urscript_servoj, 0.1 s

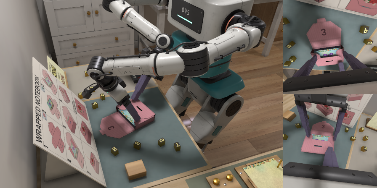R joints 96 2 -110 117 -127 83 -64, 406 49 48, 57 7 -82, 11 -99 0, 0. L joints 93 16 -108 63 119 -92 51, 465 102 45, -41 -5 -91, 13 -99 -1, 112. Torso joints 315. Base. Camera 787 789 721, -38 -69 -62, -88 48 0
servoj([1.6739, 0.0335, -1.9177, 2.0428, -2.2156, 1.4509, -1.1120]) # right
rq_move(255) # right
servoj([1.6186, 0.2801, -1.8792, 1.1032, 2.0829, -1.6018, 0.8930]) # left
rq_move(31) # left
set_torso([0.315])
set_base([0.000, 0.000, 0.0000])

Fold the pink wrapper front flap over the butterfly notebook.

servoj([1.6668, 0.0343, -1.9244, 2.0358, -2.2108, 1.4437, -1.1187]) # right
servoj([1.6239, 0.3317, -1.8505, 1.1366, 2.0976, -1.6026, 0.8506]) # left
rq_move(32) # left
